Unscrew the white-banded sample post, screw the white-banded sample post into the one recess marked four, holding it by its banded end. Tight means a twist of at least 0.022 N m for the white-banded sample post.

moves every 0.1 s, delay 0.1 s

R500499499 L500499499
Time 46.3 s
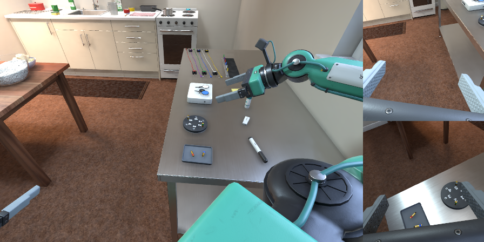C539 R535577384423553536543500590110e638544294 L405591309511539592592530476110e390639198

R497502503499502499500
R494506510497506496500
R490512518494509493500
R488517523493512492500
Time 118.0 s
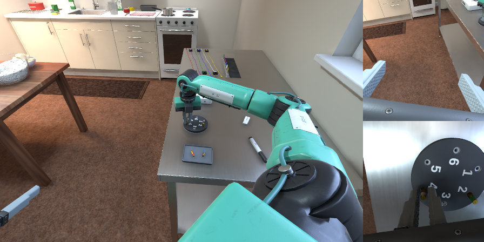C539 R508639416500600500598500520014e584586362 L406591309511539591592530476110e390639198

R500498499500443500500
R500499498500444500500
R500499498500444500500
R500498499500443500500
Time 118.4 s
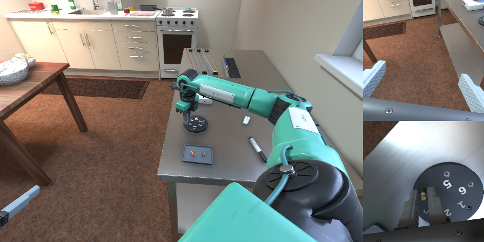C539 R508639416500600500552500585014e585585362 L406591309511539591592530476110e390639198

R500498499500443499500
R500499499500443499500
R500499498500444500500
R500498499500443500500
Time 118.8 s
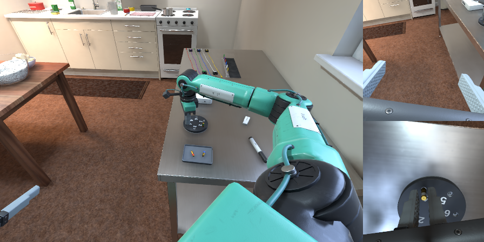C539 R508639416500600500473500596014e585584363 L405591309511539591592530476110e390639198

R501498499500444500500
R500499499500444500500
R500499499500443499500
R500499499500443499500
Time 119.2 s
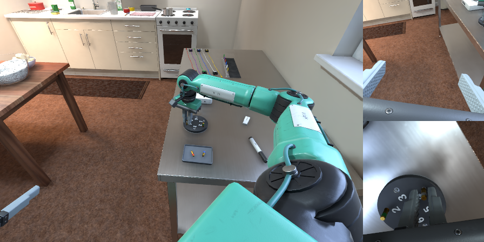C539 R508639416500600500411499546014e585583363 L405591309511539591592530476110e390639198

R500498499500444499500
R500498499500443500500
R500498498499444500500
R501499498499456499500
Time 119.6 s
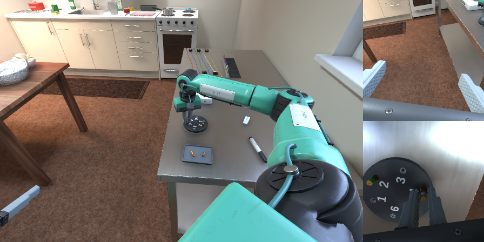C539 R508638416500600501406500466014e585582363 L406591309511539591592530476110e390639198

R500499498500478500500
hold
R500498499
hold
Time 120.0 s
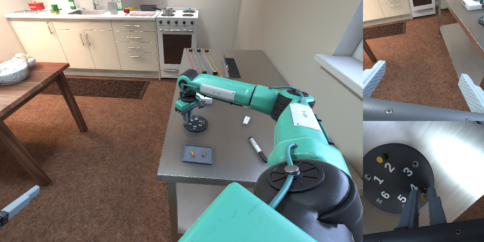C539 R508639416500600500427500432014e585581363 L406591309511539591592530476110e390639198

R500499499500500500493
hold
hold
hold
R500499499500512500497
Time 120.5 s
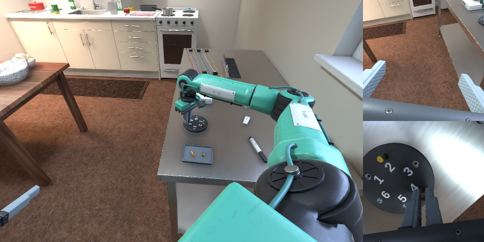C539 R508638416500600500427500432007e585581363 L405591309511539591592530476110e390639198

R500499499500534500500
R500499499501551500500
R500499499501557500500
R500499499500557500500
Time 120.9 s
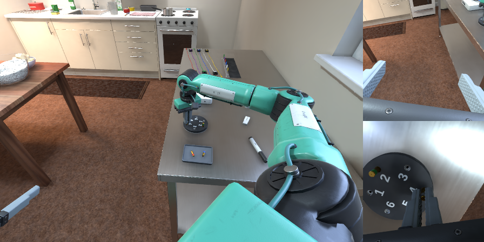C539 R508639416500600500406500467006e585582363 L405591309511539591592530476110e390639198

R500499499500557500500
R500499499501556500500
R500499499501556500500
R500499499501557501500
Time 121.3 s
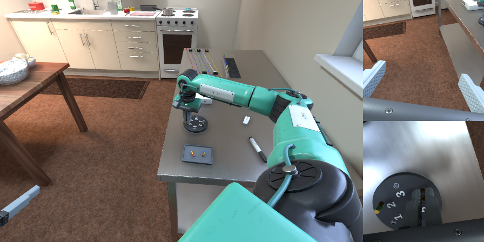C539 R508639416500600500411500547006e585583363 L406591309511539591592530476110e390639198

R500498499501557501500
R500498499500557500500
R501498499500557500500e498500501
R501498498501557500500
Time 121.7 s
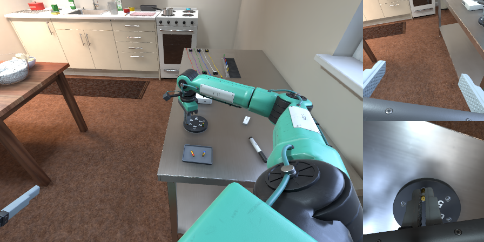C539 R508639416500600500474500597006e584584363 L406591309511539591592530476110e390639198

R501498498501557500500
R500498499501557500500
R500498499501556500500
R500498499501556500500
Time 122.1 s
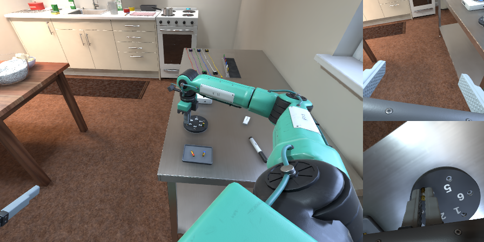C539 R508639416500600500554500584006e585585362 L406591309511539591592530476110e390638198

R500498499501556501500
R500498499501557501500
R500498498501557500500
R500498498500557500500
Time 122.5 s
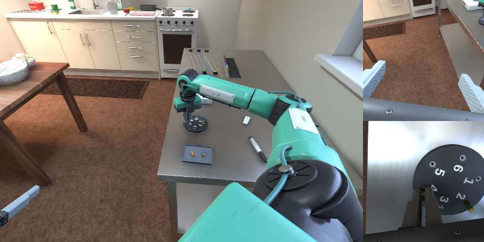C539 R508639416500600500598500519006e585586362 L406590309511539591592530476110e390638198

R499498498500557500500
R499498499501557500500
R499498499501556500500
R500498499501557501500
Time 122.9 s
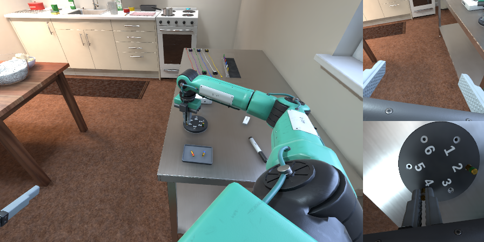C539 R508639416500600500581500441006e584588362 L405591309511539591592530476110e390638197

R500498499501557501500
R500498499501556501500
R499498499500556500500
R499498499500544500500
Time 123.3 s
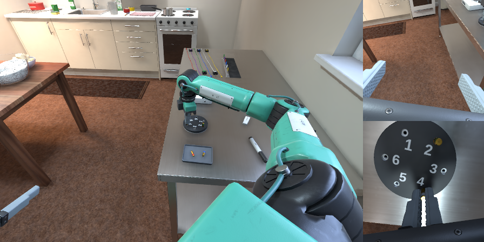C539 R508639416500600500511500401006e584590361 L405591309511539591592530476110e390638198

R500498499500523501500
hold
hold
R500498499501500500507
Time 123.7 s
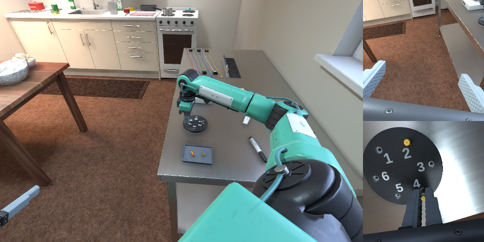C539 R508639416500600500471500404006e583591361 L405591309511539591592530476110e390638198

hold
hold
hold
R500499498500496499500
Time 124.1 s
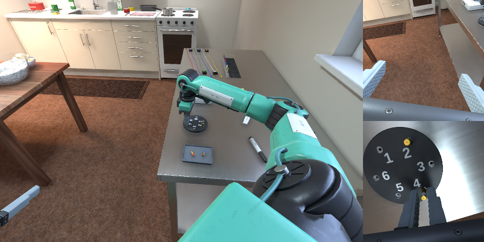C539 R508638416500600500471500404013e583591361 L406591309511539591592530476110e390639198

R500499498500477499500
R500499498500456500500
R501498499500446500500
R500498499500443500500
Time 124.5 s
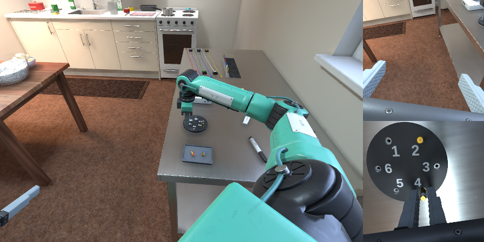C539 R508639416500600500502500400013e584590361 L406591309511539591592530476110e390639198

R499499499500443499500
R500499499500444499500
R500499499500444499500
R500498499500443500500
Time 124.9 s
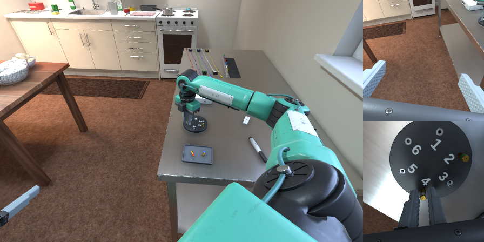C539 R508639416500600500575500433013e584588362 L406591309511539591592530476110e390639198

R500498498500443500500
R501498498500444500500
R500498499500444500500
R500499499500443499500
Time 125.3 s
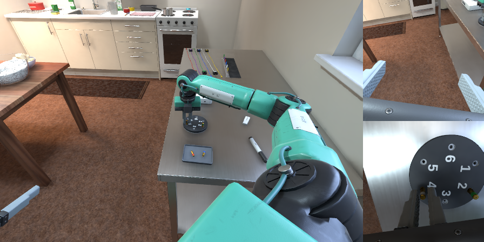C539 R508639416500600500600500509013e584586362 L406591309511539591592530476110e390639198

R500499499500443499500
R500499499500443500500
R500498499499443500500
R500498498500444499500
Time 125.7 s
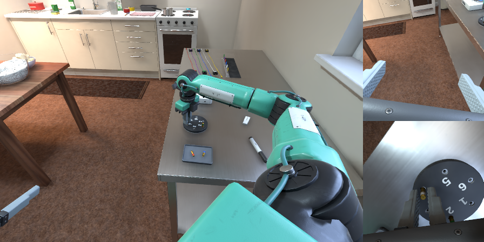C539 R508639416500600500561500579013e585585362 L406591309511539591592530476110e390639198

R500499498500444500500
R500499498500444500500
R500498499500443500500
R500498499500443499500
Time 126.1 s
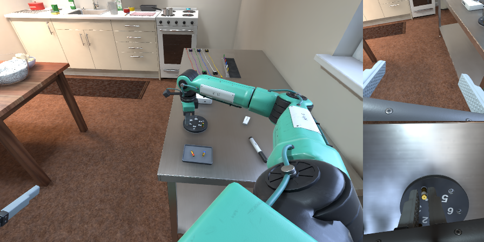C539 R508639416500600500484500599013e585584363 L406591309511539591592530476110e390639198

R500499499500444499500
R500499499500443500500
R500499499499443500500
R501498499500444499500
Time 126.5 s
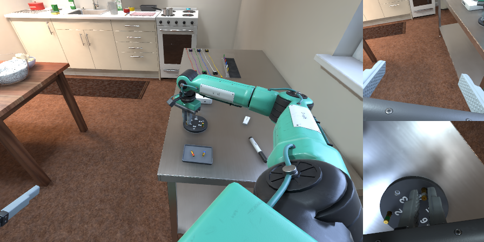C539 R508639416500600500417500555013e585583363 L406591309511539591592530476110e390639198

R500499499500444499500
R500498499500444500500
R500499498499444500500
R500499498500447499500
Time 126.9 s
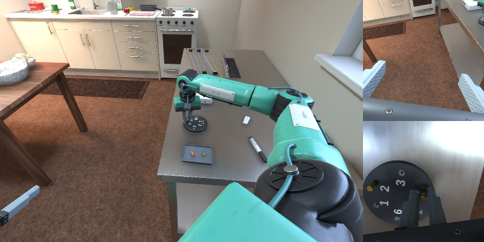C539 R508639416500600500403500477013e585582363 L406591309511539591592530476110e390639198

R500499499500466499500
R500498499500486500500
hold
hold
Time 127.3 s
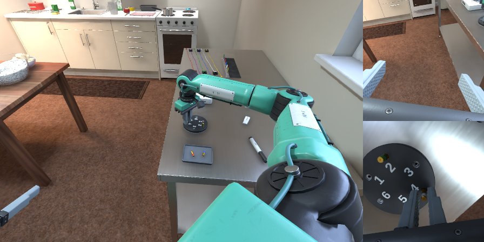C539 R508639416500600500427500432013e585581363 L406591309511539591592530476110e390638198

R499498499500501500493
hold
R500499499
hold
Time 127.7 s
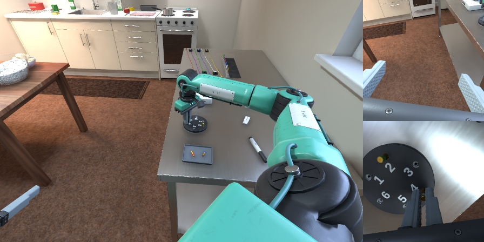C539 R508639416500600500426500432007e585581363 L405591309511539591592530476110e390639198

R500499499501503500497
R500499499501522500500
R500499499500543500500
R500499499500555500500
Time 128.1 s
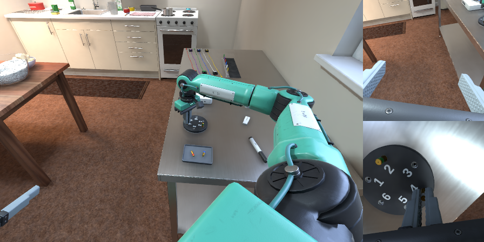C539 R508639416500600500419500442006e585582363 L405591309511539591592530476110e390638198

R500499499501557500500
R501499499501557501500
R501499499501556501500
R501499499501556500500
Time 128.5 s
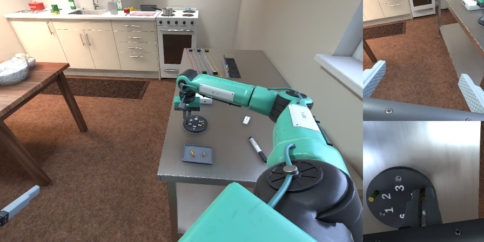C539 R508639416500600500402500519006e585583363 L406591309511539591592530476110e390638198

R501499499500557500500
R501499499500557500500
R501499499501556500500
R501499499501557500500e498500501
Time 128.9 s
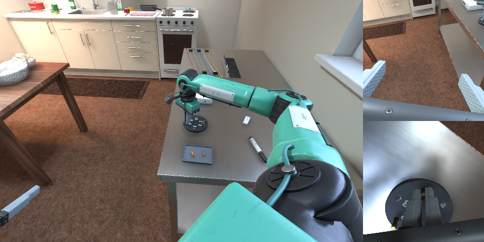C539 R508639416500600500446500584006e585584363 L406591309511539591592530476110e390638198

R501499499500556500500
R501499498500556500500
R501499498501557500500
R501499498501556500500
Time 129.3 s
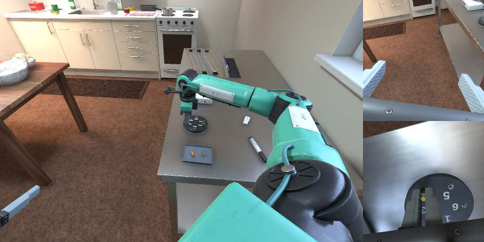C539 R508639416500600500526500597006e585584363 L406591309511539591592530476110e390639198

R500499498500556500500
R500499498500557500500
R500499498500557500500
R500499498501556500500
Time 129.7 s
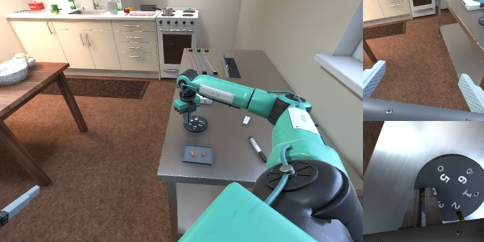C539 R508639416500600500588500547006e584586362 L406591309511539591592530476110e390639198

R500498498501556500500
R499498498501556501500
R499498498500557501500
R499498499500556501500
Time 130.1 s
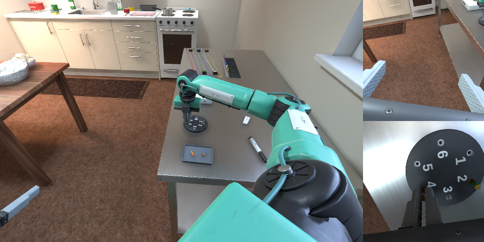C539 R508639416500600500594500467007e584587362 L405591309511539591592530476110e390639197

R499498499500557500500
R499498499501556500500
R499498499501556501500
R499498499501556501500
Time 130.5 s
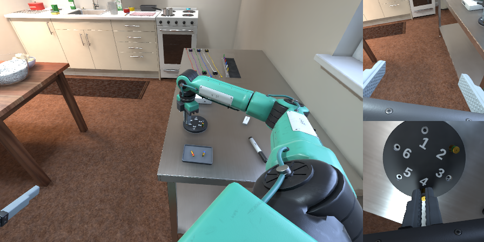C539 R508639416501600500540500408007e583589362 L405591309511539591592530476110e390639197

R499498499500553501500
R499498499500533501500
R500498499500513500500
R500498499
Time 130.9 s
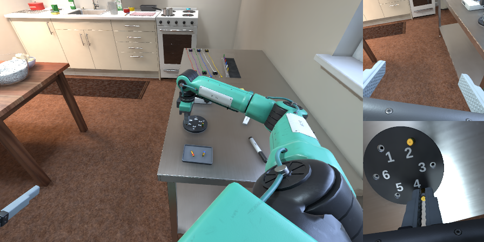C539 R508639416500600500473500404007e583591361 L405591309511539591592530476110e390639198

hold
R500498499501500501507
hold
R500499499500496500500
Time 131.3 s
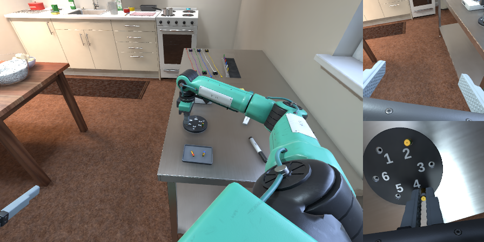C539 R508639416500600500471500404014e583591361 L405591309511539591592530476110e390639198

R500499499500477499500
R500499499500457499500
R501498498500445500500
R500498499500443500500
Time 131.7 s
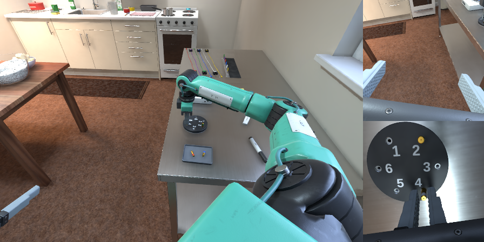C539 R508639416500600500502500400014e583590361 L406591309511539591592530476110e390639198

R500499499500443500500
R499499499500444500500
R500499498500444499500
R500498498500444499500
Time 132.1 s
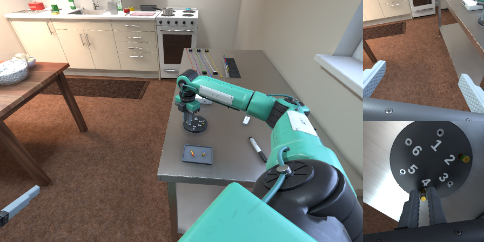C539 R508639416500600500575500434014e584588362 L406591309511539591592530476110e390639198

R500498499500443500500
R500498499500444500500
R501499499500444500500
R500499499500443500500
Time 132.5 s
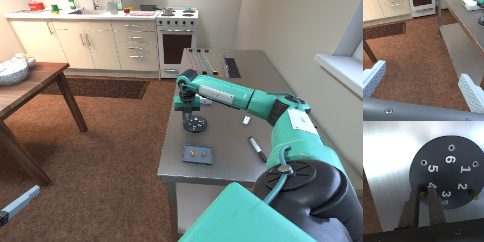C539 R508639416500600500600500509014e584587362 L406591309511539591592530476110e390639198

R500498499500444500500
R500498498500443499500
R500499498500443499500
R500499499500444500500
